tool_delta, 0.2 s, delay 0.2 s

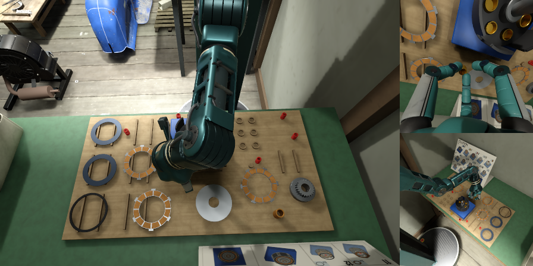R -48 544 169, 5 100 6, 99 -4 -17, 21, tips 0 -18 153, 19 11 152, -15 9 153. Base. Camera 1450, -1 89 46, 100 1 0

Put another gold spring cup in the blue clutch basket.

R564529446501502486496t500503499i500500500m503499499 B500500500
